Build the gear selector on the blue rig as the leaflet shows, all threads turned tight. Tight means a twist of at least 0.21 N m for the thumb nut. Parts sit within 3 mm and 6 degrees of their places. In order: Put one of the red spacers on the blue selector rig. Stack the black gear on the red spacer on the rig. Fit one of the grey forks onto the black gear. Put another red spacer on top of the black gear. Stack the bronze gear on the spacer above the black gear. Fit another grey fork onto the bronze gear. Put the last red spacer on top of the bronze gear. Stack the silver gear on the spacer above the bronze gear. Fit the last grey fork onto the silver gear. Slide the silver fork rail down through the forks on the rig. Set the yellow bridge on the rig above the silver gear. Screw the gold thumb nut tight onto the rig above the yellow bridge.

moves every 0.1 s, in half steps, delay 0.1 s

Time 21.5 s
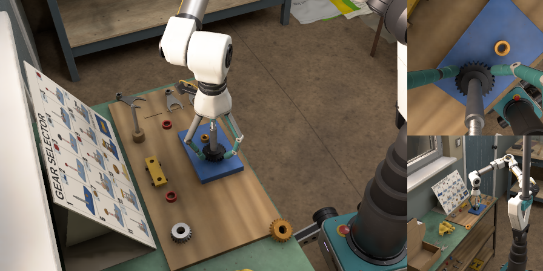C547 R502716434500600500585500553051t500468699i528516699m473516699e519617517

Rt500507499i491494498m508495498
Rt500501500i500500501m500500501
Rt500499500i501501500m499500500
Rt500499500i501501500m499501500
Rt500498499i501501499m498501499
Rt500499500
Rt500499500
Ri501501500m499501500
R502486499t500496501i505503501m495503501
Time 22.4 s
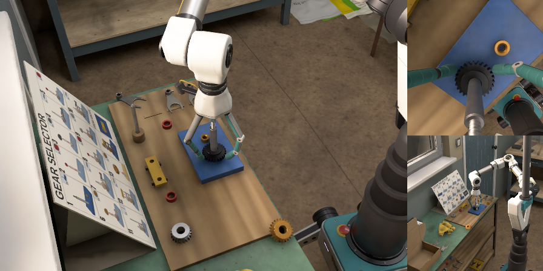C547 R502716434500600500585500553057t500464699i530517699m470518699e519617517

R502466499t500495501
R502430499
R503396497e520454512
R503376500t500507500i494497500m505497500
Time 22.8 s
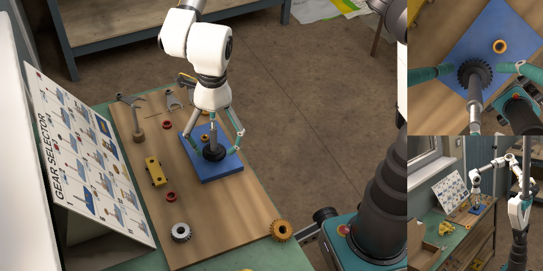C547 R502711434500600500585500553067t500460700i535520700m466520700e520615518

R504376505t500512500i490494500m510494500
R503396526t500512500i489494500m510494500
R500426557t500513500i489494500m510494500
R492454592502498499500t500503499i497498499m503498499
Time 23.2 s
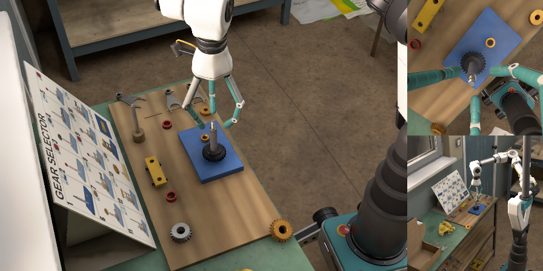C547 R502689437500600500585500553044t500472700i525514700m475515700e525607521

R485478621t500508498i491495498m509494498e544514607
R471500635500496500500t500503500i497498500m503498500e546528610
R458520635m503498501e544538601
R445538625t500501500i497498500m503499500
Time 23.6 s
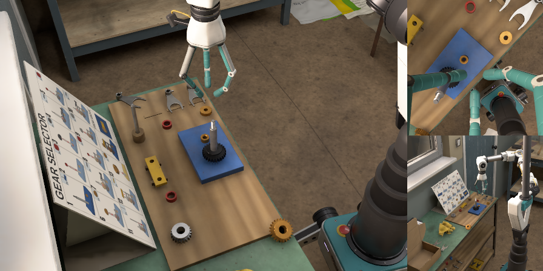C547 R498686458500600500584500554028t500480699i517510699m482510699e532608537

R432556613503498500500t500509497i489493496m512493496
R425568603503496500500t500499500i501500500m500500501
R421576596t500497501m496502501
R421576593501496502500m493504502e507544528
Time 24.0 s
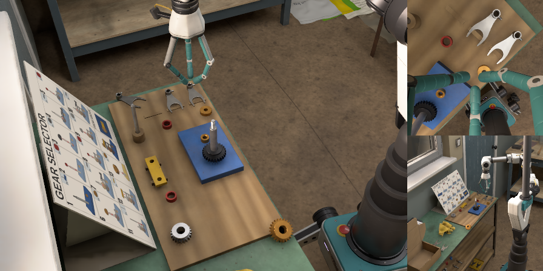C547 R486696478500600500583500555019t500483698i513507698m487508699e537617550

R423574589i502502501
R433564579
R449550560501498502500
R468530539
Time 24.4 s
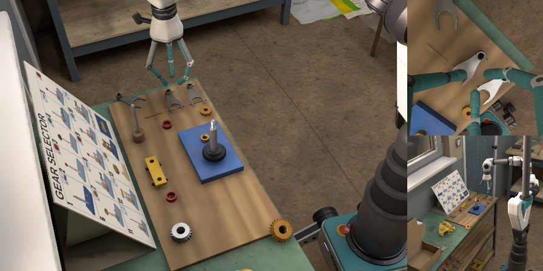C547 R473709494500600500582500557028t500480699i518510700m482510699e538624554

R484514518
hold
hold
hold
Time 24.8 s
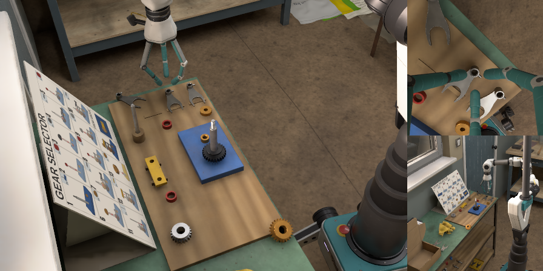C547 R470712497500600500582500557028t500480699i518511700m482510699e537626554

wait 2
R503496497
R505494496
hold
R503496497
hold
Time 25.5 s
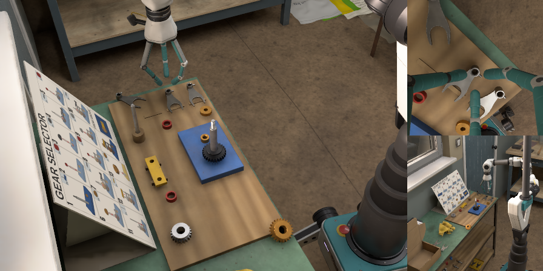C547 R470712497500600501582500557028t500480699i518511700m482510699e537626554

hold
R503512497
R503526497
R504540499
R502542499
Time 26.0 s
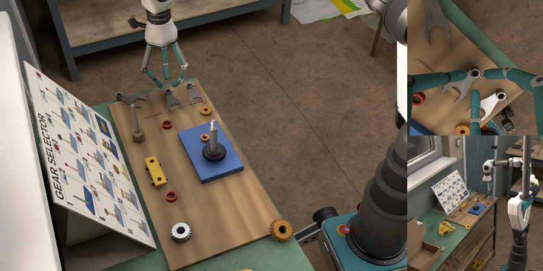C547 R470715497500600501582500557028t500480699i518511700m482510699e537627554

R504538499
R503528497
R503516497498500501500
hold
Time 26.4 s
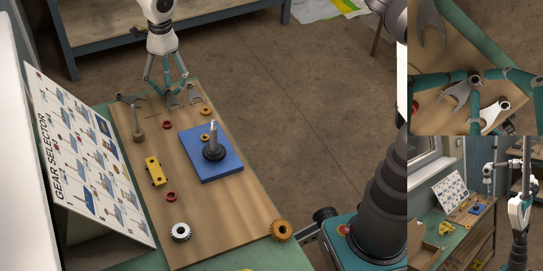C547 R470721497500600501582500557028t500480699i518511700m482510699e536629554

hold
Rt500502500i498498500m502499500
R502496499t500504500i496497500m504498500
Ri496497500
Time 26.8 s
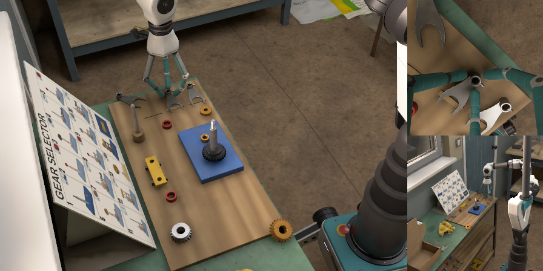C547 R470722497500600500582500557026t500481699i517510700m483510699e536630554

Rt500504500i495498500m504498500
Rt500504500i496498500m504498500
Rt500502500i496498499m503498499
Rt500509497i488493495m511493496
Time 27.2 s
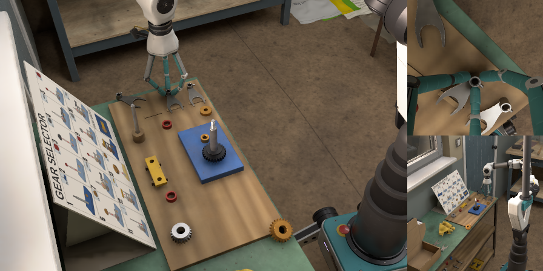C547 R470722497500600500582500557015t500486699i512507700m488507699e536630554

Rt500513495i482490492m517490493
Rt500512496i485491494m515492494
Rt500510496m514492494
hold
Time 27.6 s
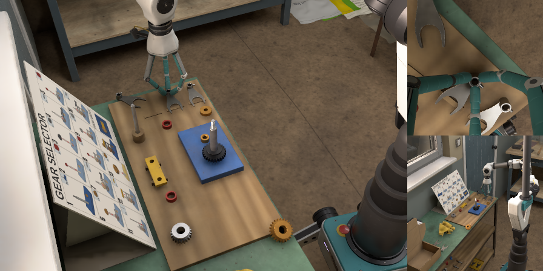C547 R470722497500600500582500557012t500488698i510506699m489506699e536630554

Rt500509497i487492495m513492495
Rt500510497i486491494m514492494
Rt500511497i484491494m515491494
hold
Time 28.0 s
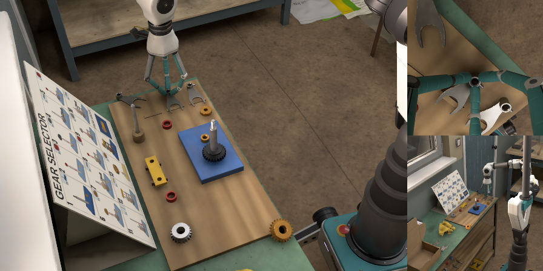C547 R470722497500600500582500557012t500487698i510506699m489506699e536630554

R502484499i485491494
R505470496m514492494
R511462485t500510497i487492495m514493495e502482496
R523462468t500509497m513493495
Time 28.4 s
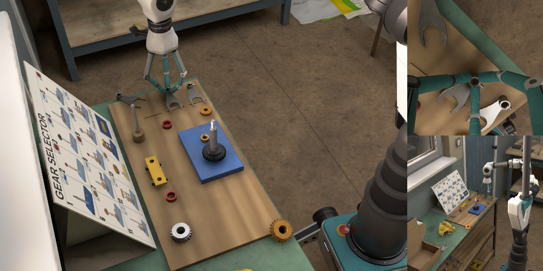C547 R470719497500600500582500557012t500487698i510506699m489506699e536629554

R537458441t500510497
R551452414t500511496i485491494m515492494
R564452395t500512496i484490493m517491493
R571460385i483490493
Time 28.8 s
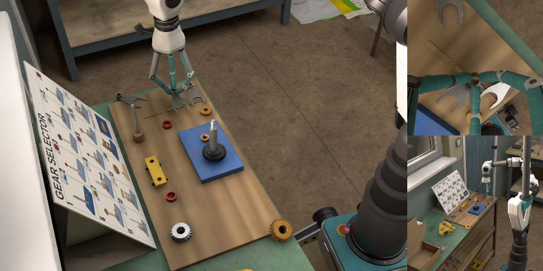C547 R475714489499600500582501557012t500487698i510506699m489506699e536625552

R572474383e472472450
R566488389
R554498409
R542504434
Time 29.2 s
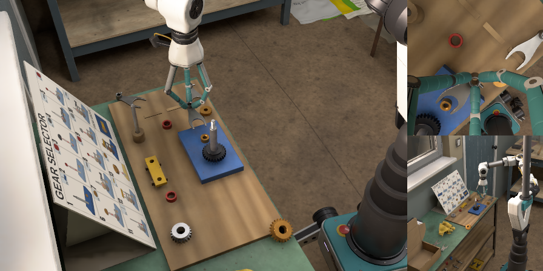C547 R487708469499600500582500557011t500488698i510506699m489506699e531620544

R525504464
R513500484
hold
hold
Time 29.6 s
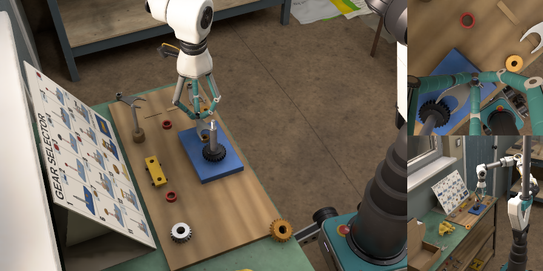C547 R492709460499600500582500557011t500488698i510506699m489506699e528619539

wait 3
R502498499
Ri484490493m516490493
hold
hold
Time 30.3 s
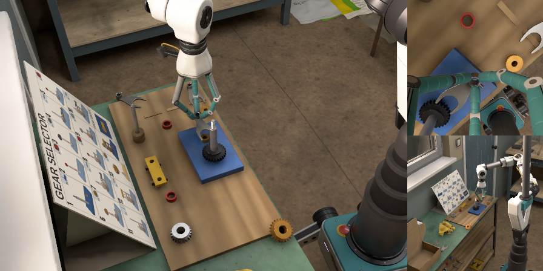C547 R492709460500600500582500557011t500488698i510506699m489506699e528619539

R505504488496498498500
R508508478495498497500
R511510473496498495500
R511506475497498497500
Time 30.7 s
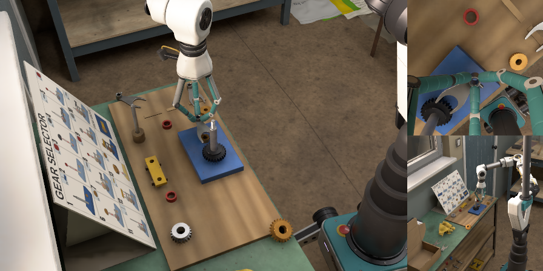C547 R492711458501600498582500558011t500488698i510506699m489506699e528620539

hold
hold
R505500496501500502500
R503504497504500502500
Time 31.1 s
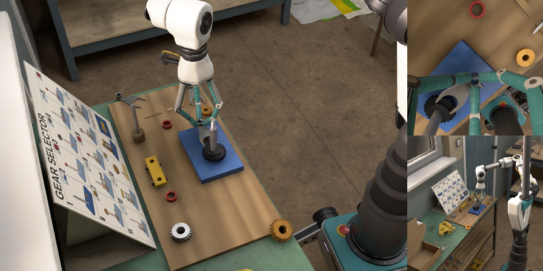C547 R493711456502600497581500558011t500488698i510506699m489506699e527621537

hold
R502500496
R505498493
R507496489
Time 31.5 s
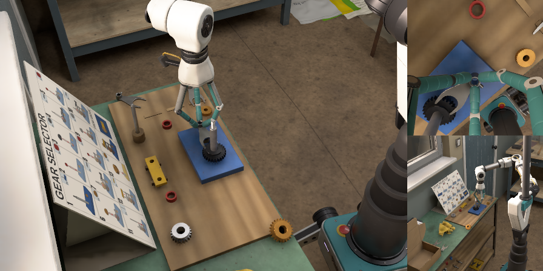C547 R493712455501600499581499559011t500488698i510506699m489506699e526620536

R507496489
hold
hold
hold
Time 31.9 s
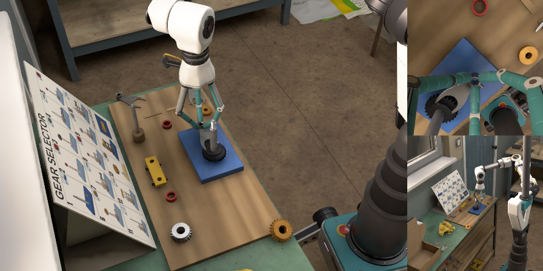C547 R494712454501600499581499558011t500488698i510506699m489506699e526620535

R507498486m517491493
R512498477498498501500
R516498469
R514498470
R511498478
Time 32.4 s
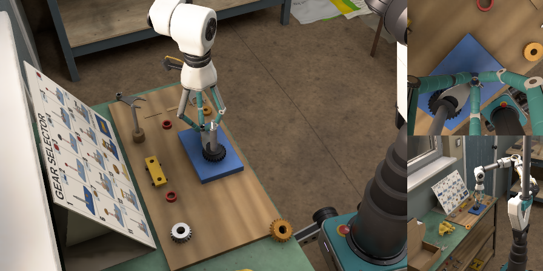C547 R495712452501600499581500559011t500488698i510506699m490506699e525620533

hold
hold
hold
Rt500509497i488493495m513493495
Rt500503499i496497499m504498499
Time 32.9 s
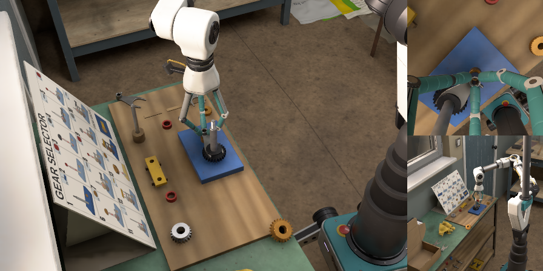C547 R496712448501600498581500559011t500488698i510506699m490506699e524620531

Rt500499500i501500500m499500500
Rt500499500i501501500m499501500
Rt500499500i501501500m499501500
Rt500499500
R502496499t500498500i501501500m498501500
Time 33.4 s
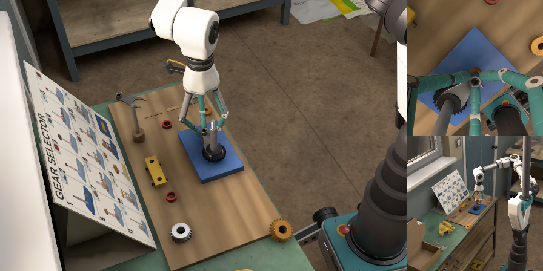C547 R496712448501600498581500559016t500486699i512507699m488507699e524620531

R502482499e504490502
R500466500i503501500
R491462508500496500500t500493500i508504500m493504500
R474470519500494500500t500492501i508504500m493504500
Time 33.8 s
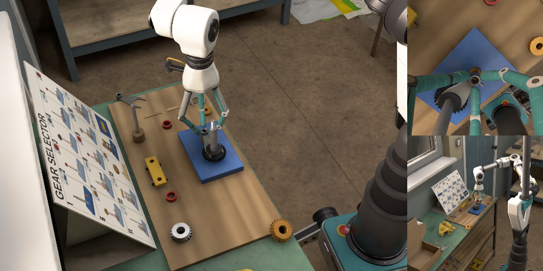C547 R496710449501600498581500559019t500484699i513508699m486508699e524618531

R442486540501488502500t500493501i506504500m494503500
R415498557501484502500
R401516569501480502500
R403530567503480503500t500499500
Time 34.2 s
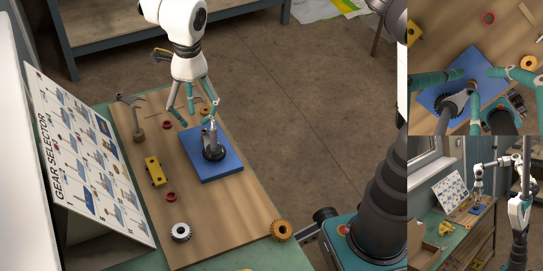C547 R487707454501600499577500564036t500475700i521512699m479512699e525619534

R422536556503482503500
R446532539503488503500m499500500e496520501
R472520520501492502500
hold
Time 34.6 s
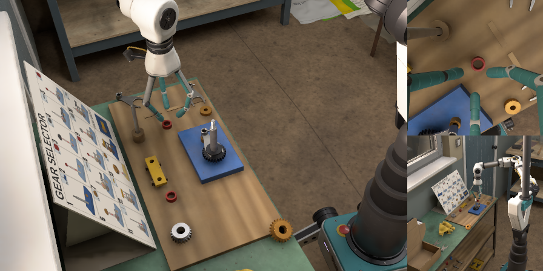C547 R472713465500600499569500572037t500475700i522513699m479512699e525624536

hold
hold
hold
R502498499
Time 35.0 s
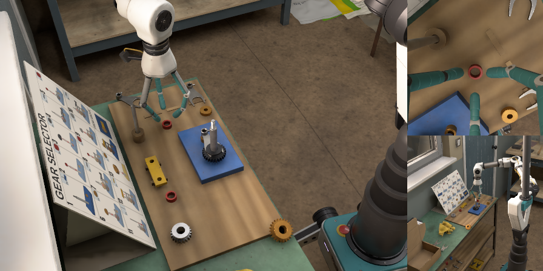C547 R471714466500600500568500573038t500475700i522513699m478512699e525624535

R502504499
R502518499
R504532499
R504540499
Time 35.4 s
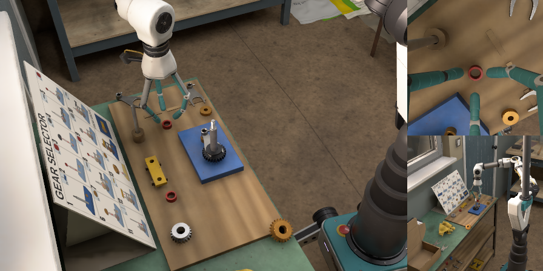C547 R471716466500600500568500573038t500475700i522513699m478512699e524625535

R504540499
R502534499
R502522499
hold
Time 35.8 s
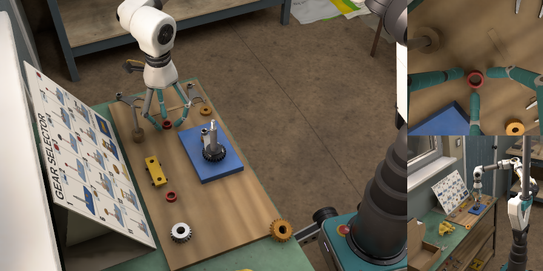C547 R471723466500600500568500573038t500475700i522513699m478512699e523628535

hold
hold
R503498497t500505500i496497500m504498500
hold
Rt500505500i496497500m504498500
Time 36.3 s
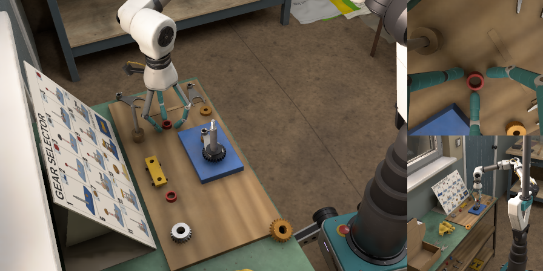C547 R471724466500600500568500573036t500476700i521512699m479512699e523629535

Rt500505500i496498500m504498500
Ri496498500m504498500
Rt500501500i499500500m501500500
Rt500505498i494497498m505497498
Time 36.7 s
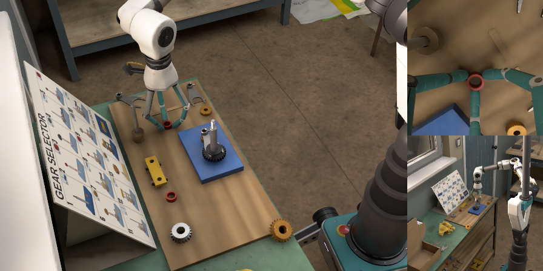C547 R471724466500600500568500573024t500482700i516509700m484509699e523629535

Rt500509497i489493496m511494496
Rt500511496i486492495m513492495
Ri487492495
hold
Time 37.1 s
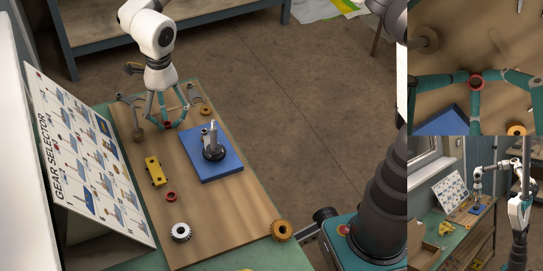C547 R471724466500600500568500573021t500484699i515509699m485509699e523629535

Ri488491495m513493495
hold
hold
R503480500
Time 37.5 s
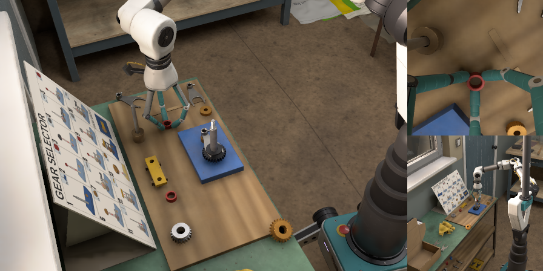C547 R471724466500600500568500573021t500484699i514509699m485509699e523629535

R504462499
R514440489
R528428474e506466495
R543408454
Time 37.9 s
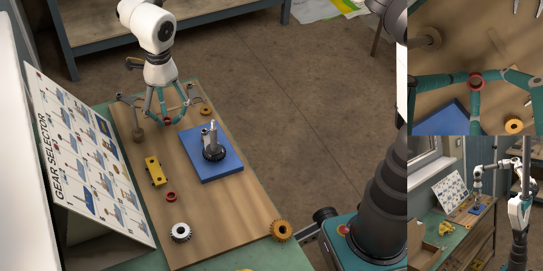C547 R471719466500600500568500573021t500484699i515509699m485509699e524627536

R558394442
R568386431
R574386426
R576394422e505444465
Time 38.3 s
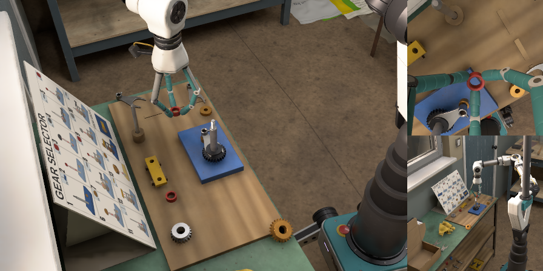C547 R480702457500600500568501573021t500484699i515508699m485509699e525618533

R577404424
R565424434
R550446451
R528470472
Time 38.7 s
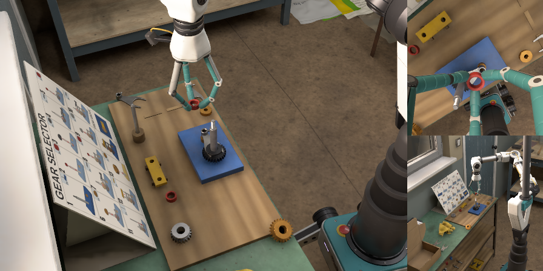C547 R491687445499600500568500573021t500484699i515508699m485509698e526608526

hold
hold
hold
R509500492
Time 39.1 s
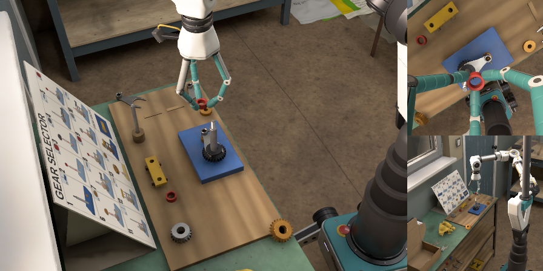C547 R495682441500600500568500573021t500484699i515508699m485509698e526606524

R516500484t500508498i487492495
R522502479501500502500
R522502477
R523502478
